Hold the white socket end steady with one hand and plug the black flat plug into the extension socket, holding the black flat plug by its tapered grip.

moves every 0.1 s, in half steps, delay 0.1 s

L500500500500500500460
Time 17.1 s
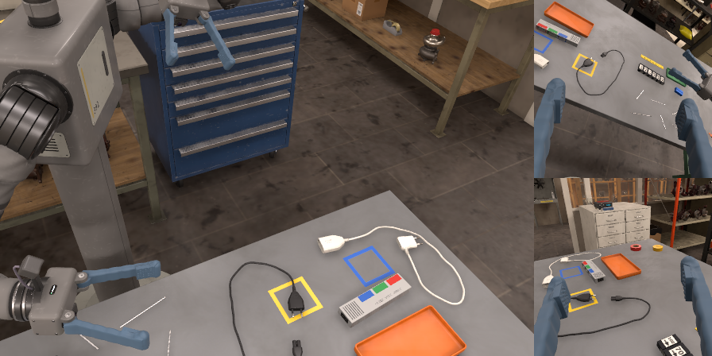C543 R464663345600507506507487401124e344705384 L472622459534550420423466447124e475631580

R508504507500500504500 L507514488501502498460
R518510516499500509500 L520536470502506497460
R531514526498500515500 L537560450503510495500
R535518531497500517500 L549578434504512493500
R538518534498498520500 L555592424505512491460
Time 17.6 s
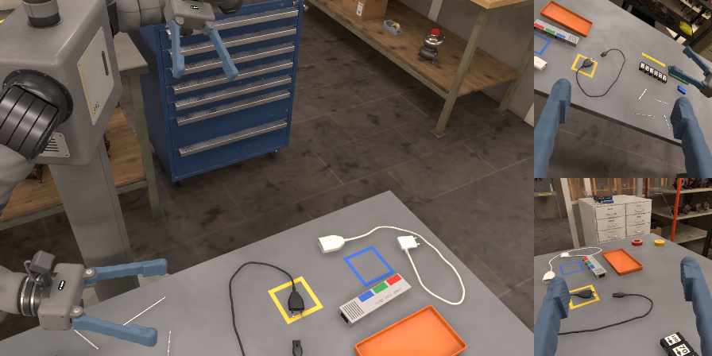C543 R468665348599513506508487401124e344703380 L477630453531550419420469449087e477636577

R536520533499498518500 L559598419504514489468
R538518534499498518500 L561602415504514489500
R538520534498500520500 L562602416504516489500
R536518533498500520500 L563602414506514490500
R536520533498500520500 L563602414504514489500
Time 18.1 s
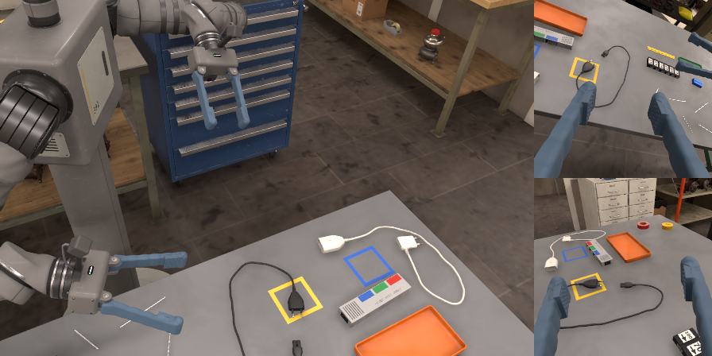C543 R475668354597525506510486401124e346699373 L488648438527551418413475456054e480646568

R537520532498498520500 L562604413504514489500
R539518533498498520500 L561604415504514489500
R539520533498498520500 L562604416506514490500
R539518533499498518500 L562602416506514490500
R540520531499498518500 L562602416504516489500
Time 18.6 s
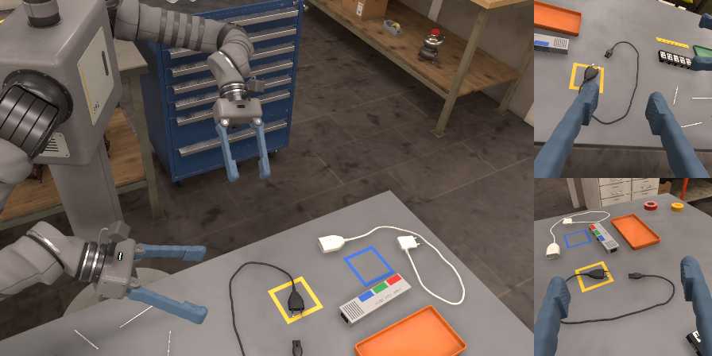C543 R482672361592538507513486402124e351694361 L500668421522553418408483465055e481657555

R540518531498498520500 L563602414504516489500
R537518532498498520500 L563602414504514489500
R536518533498500520500 L563600414504514489500
R535518535498500520500 L562602416504514489500
R534518537496500519500 L563600414504514489500
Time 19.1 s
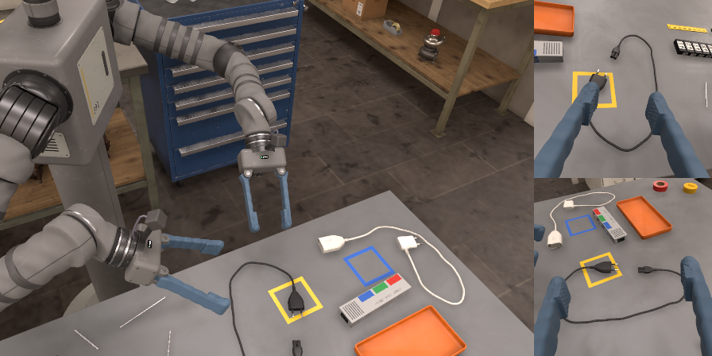C543 R491676368586551507515487402124e364685346 L514691402516555418403492476055e480665535

R535518535496500519500 L561598418504512489500
R535518535499498518500 L558592423506512490500
R536518533499498518500 L552580433505510491500
R536518533499498518500 L543564444504508493500
R534518532499498518500 L530544462501506494500
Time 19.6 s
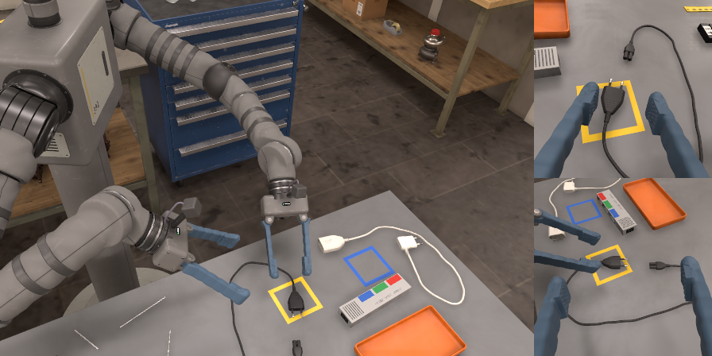C543 R497680374580560506517487402124e376676338 L524707388512557419401498484055e477667516

R530516528498500515500 L517526480500502496500
R522512518497500512500
L504502498
hold
hold
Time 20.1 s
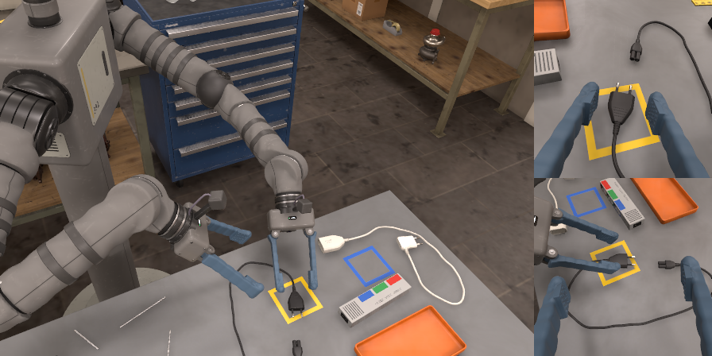C543 R502682378574567505519487403124e388663331 L527712384511557419401500486055e473668507

hold
L501502498
L500514496
L501528491
L501536487
L502538485
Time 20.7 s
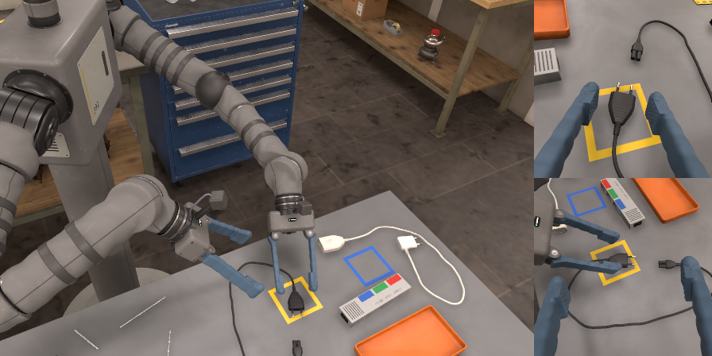C543 R502682379574567506519487403124e388663331 L527713384512557419401500486055e473668506

L501532487
L501526491
L500516496
hold
L501506498
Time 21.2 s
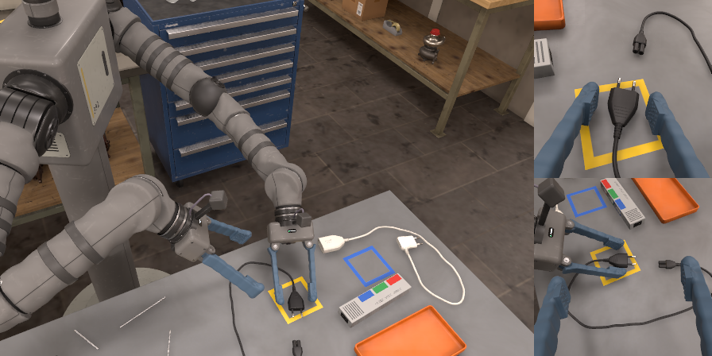C543 R502682379574567506519487403124e388663331 L527719382511557419401500486054e469670501

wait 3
L501506498502498501490
L501506498502498501490
L501506498500500500490
L501506498500500500500
hold
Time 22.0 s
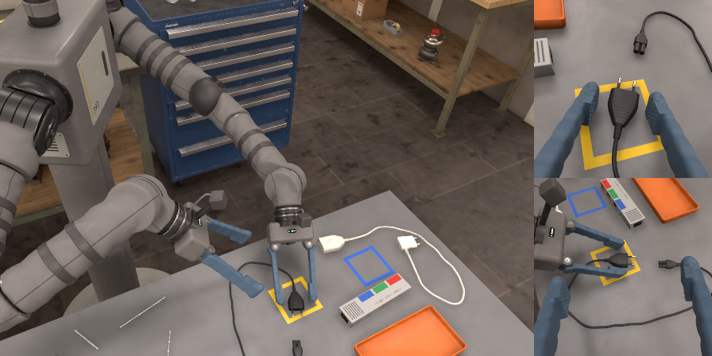C543 R502682379574567506519487403124e388663331 L527719381512558419401500485054e469669500

L500506500500500500460
L500506500500500500490
L498506499500500500467
hold
R500500500
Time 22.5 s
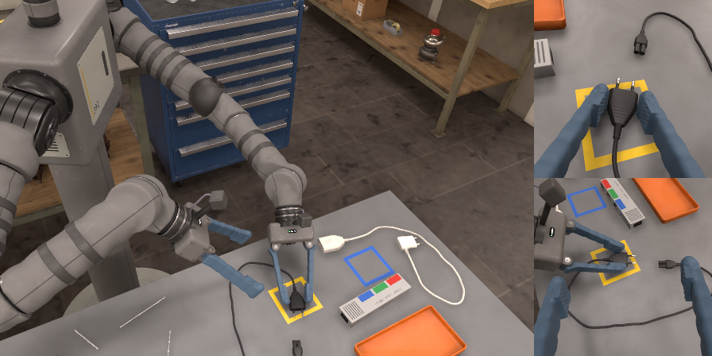C543 R502682379574567506519487403124e388663331 L527719381512557419401500486034e469670500

hold
hold
hold
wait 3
R503502502502500501460 L500488504502496501500
R507502504501500503460 L501472510502492501500
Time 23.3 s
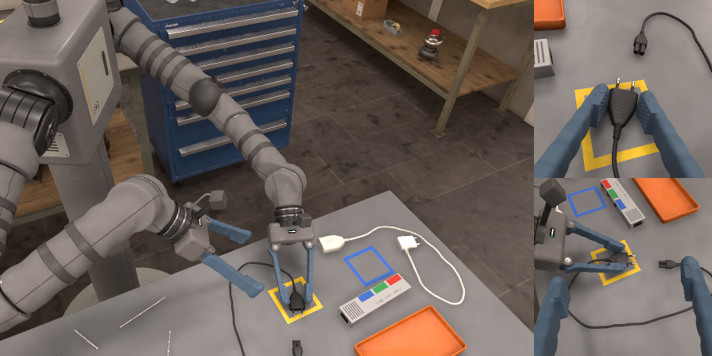C543 R502682379574567506519487403124e388663331 L527719381512557419401500486033e469670500

R511504509500500504460 L502454520502484501500
R512504514499500506500 L503448530500478500500
R516508519499498509500 L503458542500470500500
R519508519498498511460 L502474550500464500500
R521508520500498512474e550426486 L502486550499462502500
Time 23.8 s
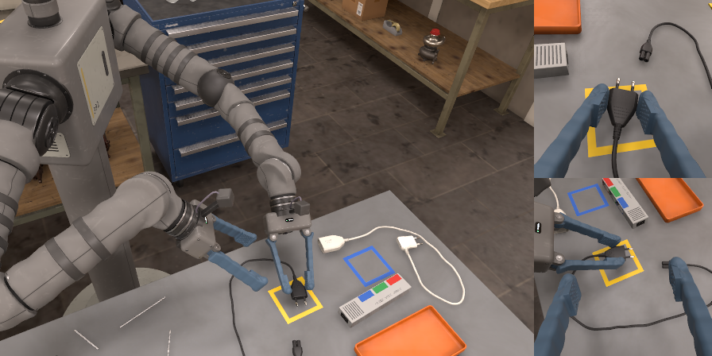C543 R504683381572570506520488403086e392657329 L528712385521558421403500474033e475667510

R521510515500500512500e551454493 L502494548499462502500
R523510516500500512500e557504506 L503496546499464502500
R530514523498500515500e578554521 L504498551500460500500
R536516533498500520500e599576534 L503496553500456500500e505504531
R539514540498498520500 L500494547498458499500e529434522
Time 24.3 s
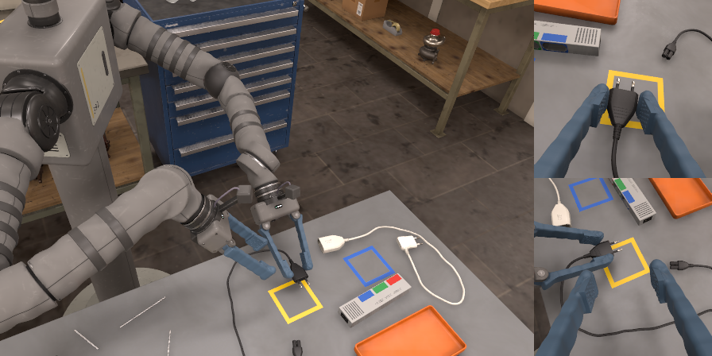C543 R509685384565575505521489403060e403651328 L528711395540558429413500451033e477669521

R537512539498498520500 L496496537498462499500e549346497
R537512536496498519500 L500500539500466500500e546274462
R538514537498498520500 L504504551501464503500e518240420
R543516540497498521500 L517506569502460504500e491272410
R549520546496498526500e607494548 L521504573502456504500e478342424
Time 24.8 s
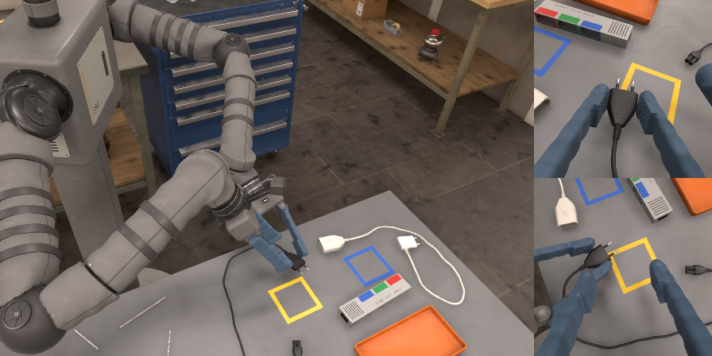C543 R516688391554584505523490403060e423662336 L527710403557556441428499430033e483643519

R557522553497498528500e613474552 L519504570503456502500e479414445
R563526559495498532500e619456558 L509516559501458503500e484466460
R565528563495498535500e619448567 L503528549502462501500
R568530565495498535500e620444577 L501538540500468500500
R572534567494498536500e617444589 L500542531500476500500e490518470
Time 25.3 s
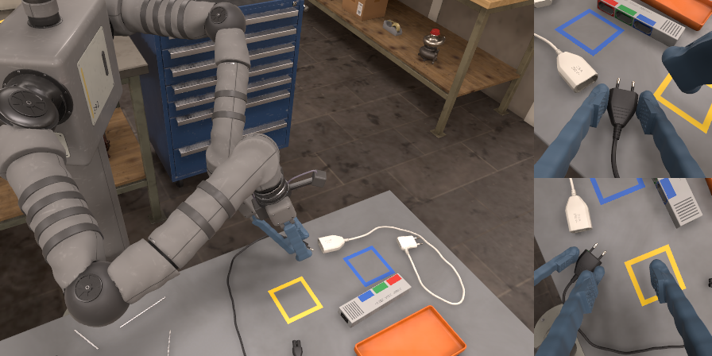C543 R528693402536593503526493404060e445658346 L530712416571558459451499413033e480623508

R574538568494498536500 L499534521500484500500
R574544568494498536500e608458619 L498522511
R570550566495500535500e597464626
R565558558495500532500
R556558550496500526500
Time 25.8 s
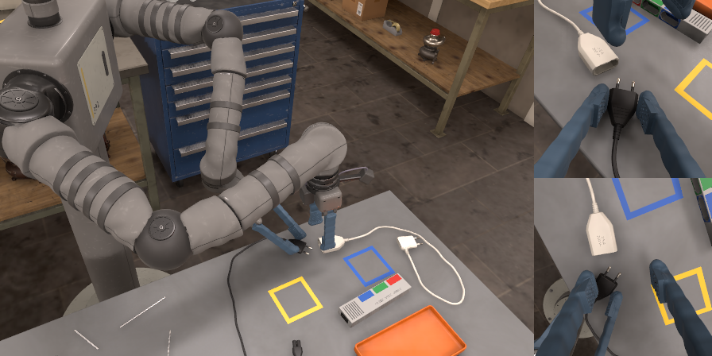C543 R542701415510599500529497404060e468648368 L530718420575558468461499408033e479626504

R545554541497498521500
R532542529499498513500 L500500500
R517526518
R508514507499500502500
hold
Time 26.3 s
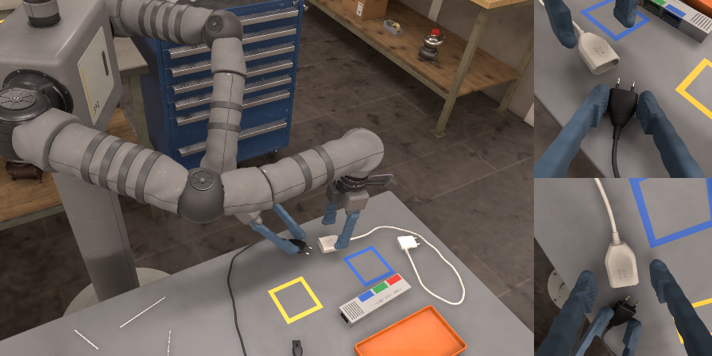C543 R551711423495600499530500405060e479646390 L530718420575558468461499408033e479626504

hold
hold
R500516500
R499532502
R499544502
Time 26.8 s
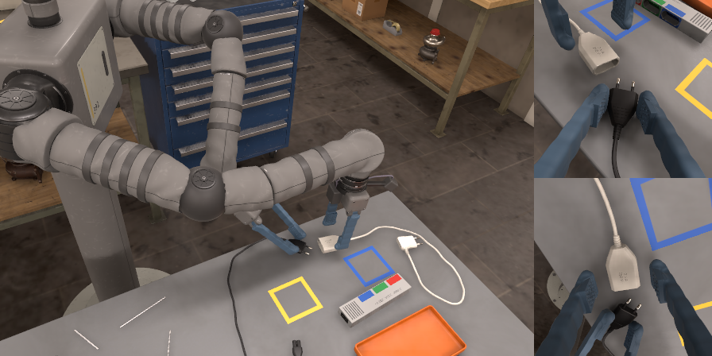C543 R551712423495600498530500404060e479647390 L530718420575558468461499408033e479626504

R499546502
R499540502
R498530499
R498518499
hold
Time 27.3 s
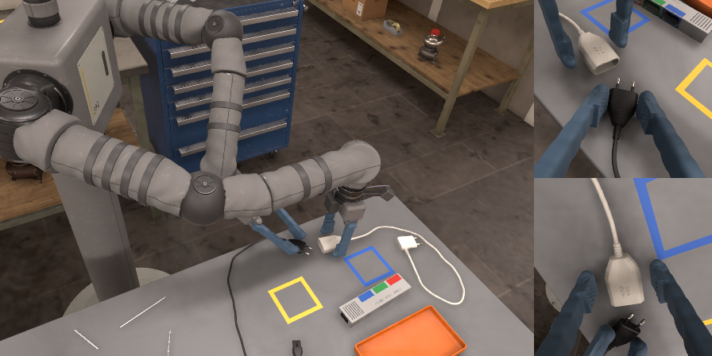C543 R551720424495600498530500404060e478652391 L530718420575558468461499408033e479626504

R500504500
hold
hold
R500500500500500500460
R500500500500500500460
R500500500500500500460
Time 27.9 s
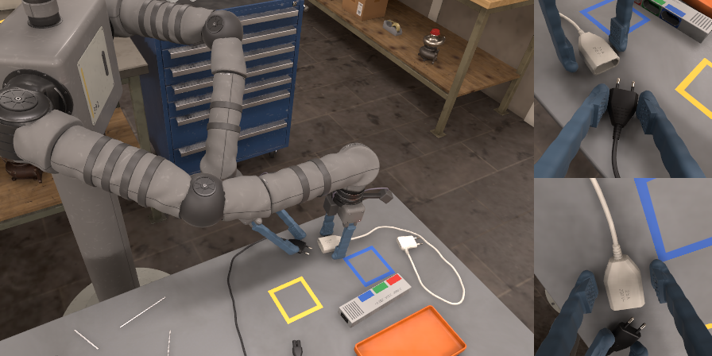C543 R551721424495600498530500404060e478652391 L530718420575558468461499408033e479626504

hold
R500500500500500500460
R500500500500500500490
R500500500502500501490
R500500500500500500490
hold
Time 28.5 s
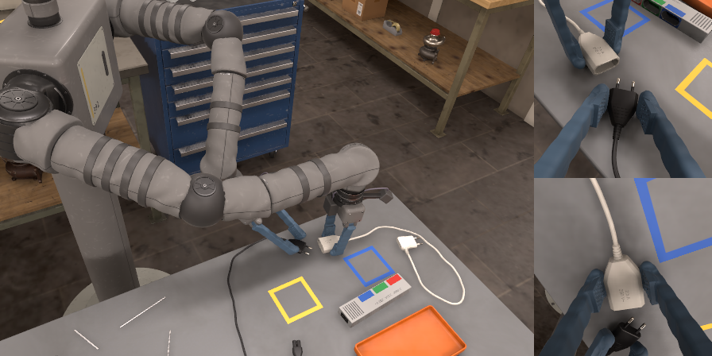C543 R551721424495600498530500404038e478652391 L530718420575558468461499408033e479626504

hold
hold
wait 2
R499482497500504500500
R499466495500508500500
R498458492501516498500
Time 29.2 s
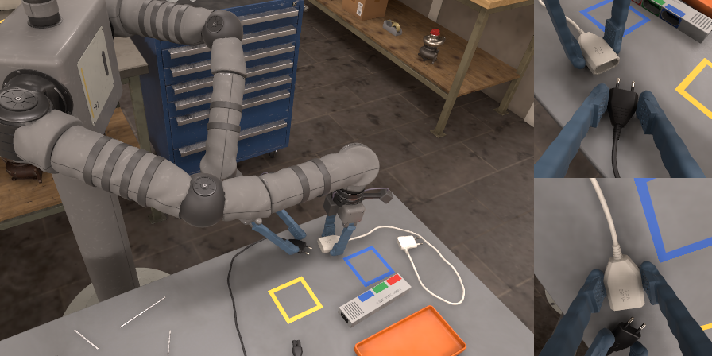C543 R551721424495600498529500404038e478652391 L530718420575558468461499408033e479626504

R496462488502524501500
R493474484502532501500
R492484479502538501500
R491492476500544500500
R489498475500548500500
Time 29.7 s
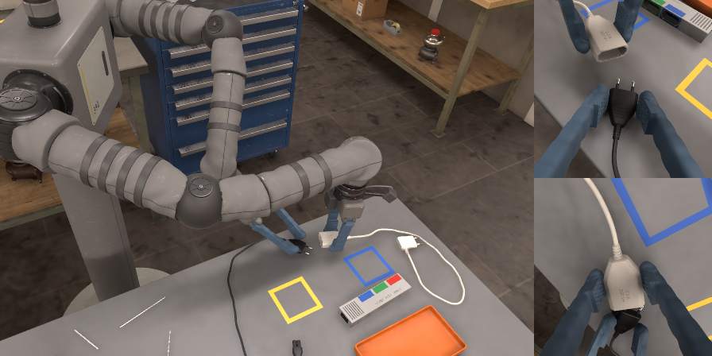C543 R550714421495600500513500401038e477649387 L530718420575558468461499408033e479626504

R489500475499550502500
R490500473499548502500
R489504475500546500500
R491508476500544500500
R491518480500538500500
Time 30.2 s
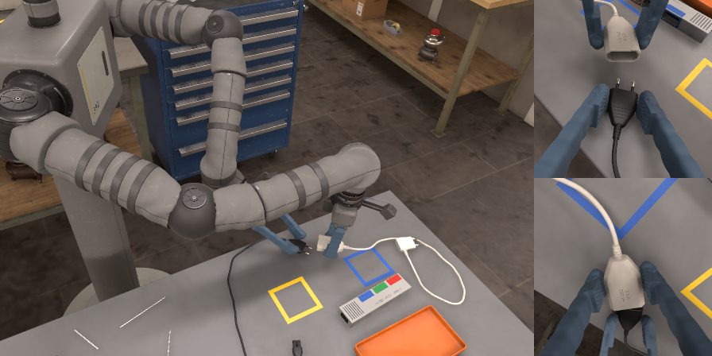C543 R548714416495600501480500402038e475650382 L530718420575558468461499408033e479626504

R494526482500534500500
R494536487500526500500
R496538488500518500500
R499528495500510500500
hold
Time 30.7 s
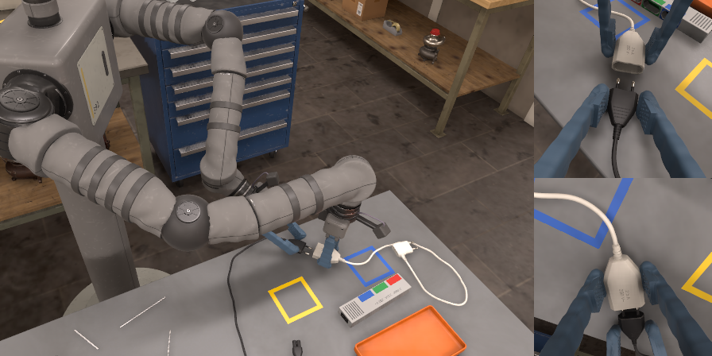C543 R547719412495600502458500409038e473655379 L530718420575558468461499408033e479626504

R500506500
hold
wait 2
L507500497500498500500
L514500492500496500500e501516498
L521500489e502524501
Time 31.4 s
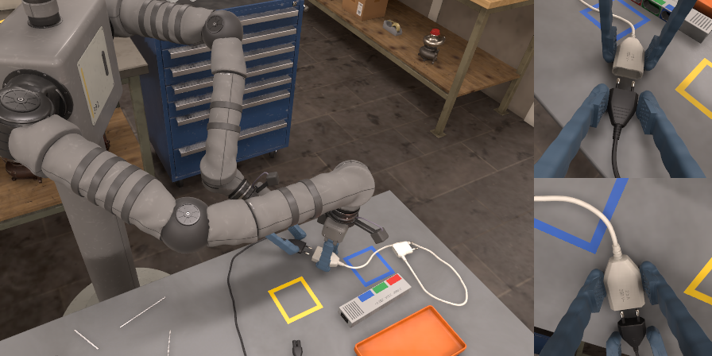C543 R547721412495600502457500410038e472656379 L530718420575558468461499408033e479626504

L523500488e504526505
L522500490
L520500491
L516500493
L513500494
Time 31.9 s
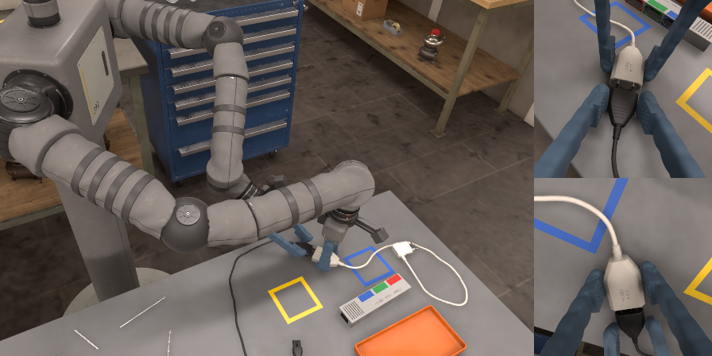C543 R547721412495600502457500410038e472656379 L534718418576558469463499407033e479630504

L512500496
L510500495
L510500495
L510500495
L513500494
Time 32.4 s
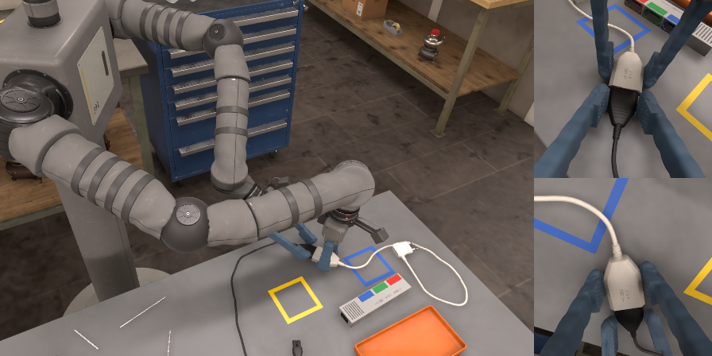C543 R547721412495600502457500410038e472656379 L537718417576558469462499407033e479631504

L513500494
L516500493
L516500493
L515500495
hold
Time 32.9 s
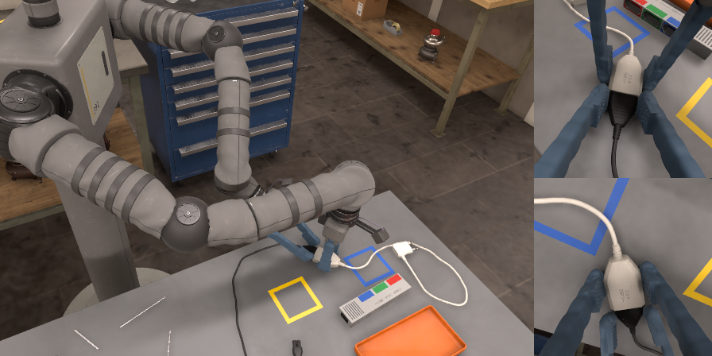C543 R547721412495600502457500410038e473656379 L538718416575558469462500407032e479632503

hold
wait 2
R496500502502500501510 L505498499498498499510
R496500502502500501506 L505498499498498499505
hold
hold
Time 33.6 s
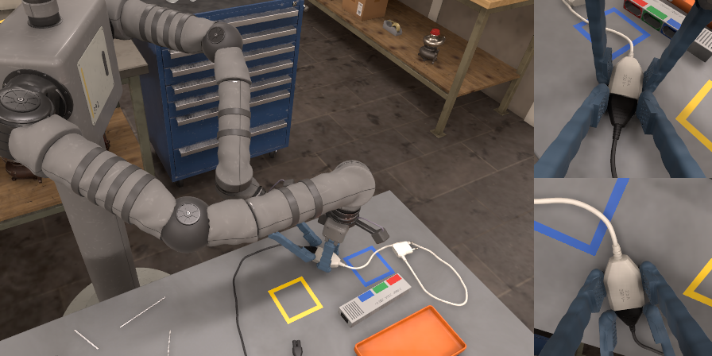C543 R547721412495600502457500410042e473656379 L539718415576558469463499407038e479633503

R500500500 L500502500
hold
L497502501500502500500
R512500496 L487502506500506500500
R526502488 L474504512501512498500e507482519
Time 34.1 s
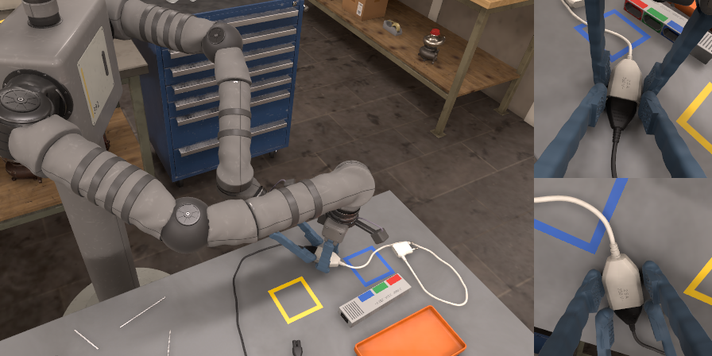C543 R547721412495600503457500410044e472656379 L539718415576558469463499407038e479633503

R536502482 L473504514501512498500e506480518
R540502480
R531502484
hold
hold
